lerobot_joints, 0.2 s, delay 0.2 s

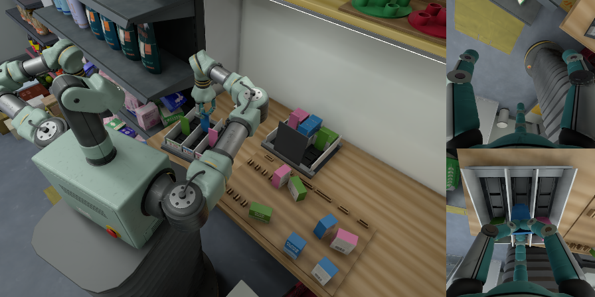R joints 96 4 -92 76 -119 109 -22, 525 47 145, 0 0 -100, -52 -85 0, 2, tips 0 -8 146, 7 2 146, -10 6 147. L joints 110 89 -87 136 -122 133 -47, 273 400 205, 0 0 -100, 68 -74 0, 142, tips 0 82 147, 71 -41 147, -71 -41 147. Torso joints 382. Base. Camera -200 -450 929, 57 32 -75, 50 -87 1
{"right_j1.pos": 95.9, "right_j2.pos": 3.7, "right_j3.pos": -92.2, "right_j4.pos": 75.5, "right_j5.pos": -118.7, "right_j6.pos": 108.7, "right_j7.pos": -21.8, "right_grip.pos": 1, "right_thumb_x.pos": 0.0, "right_thumb_y.pos": -7.9, "right_thumb_z.pos": 146.0, "right_index_x.pos": 6.6, "right_index_y.pos": 2.0, "right_index_z.pos": 145.6, "right_middle_x.pos": -10.1, "right_middle_y.pos": 5.8, "right_middle_z.pos": 147.4, "left_j1.pos": 110.3, "left_j2.pos": 89.1, "left_j3.pos": -87.1, "left_j4.pos": 136.2, "left_j5.pos": -122.2, "left_j6.pos": 133.5, "left_j7.pos": -47.3, "left_grip.pos": 100, "left_thumb_x.pos": 0.0, "left_thumb_y.pos": 81.9, "left_thumb_z.pos": 146.6, "left_index_x.pos": 71.1, "left_index_y.pos": -41.1, "left_index_z.pos": 146.5, "left_middle_x.pos": -71.1, "left_middle_y.pos": -41.1, "left_middle_z.pos": 146.5, "t1.pos": 382.0, "forward.pos": 0.0, "left.pos": 0.0, "turn_left.pos": 0.0}

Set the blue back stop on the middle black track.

{"right_j1.pos": 95.4, "right_j2.pos": 3.8, "right_j3.pos": -92.3, "right_j4.pos": 75.8, "right_j5.pos": -118.9, "right_j6.pos": 108.2, "right_j7.pos": -21.5, "right_grip.pos": 0, "right_thumb_x.pos": 0.0, "right_thumb_y.pos": 2.1, "right_thumb_z.pos": 140.3, "right_index_x.pos": -7.4, "right_index_y.pos": -2.0, "right_index_z.pos": 137.6, "right_middle_x.pos": 5.9, "right_middle_y.pos": -5.2, "right_middle_z.pos": 137.4, "left_j1.pos": 110.3, "left_j2.pos": 89.1, "left_j3.pos": -87.1, "left_j4.pos": 136.2, "left_j5.pos": -122.2, "left_j6.pos": 133.4, "left_j7.pos": -47.3, "left_grip.pos": 100, "left_thumb_x.pos": 0.0, "left_thumb_y.pos": 82.0, "left_thumb_z.pos": 146.6, "left_index_x.pos": 71.1, "left_index_y.pos": -41.1, "left_index_z.pos": 146.5, "left_middle_x.pos": -71.1, "left_middle_y.pos": -41.0, "left_middle_z.pos": 146.5, "t1.pos": 382.0, "forward.pos": 0.1, "left.pos": 0.1, "turn_left.pos": 0.0}
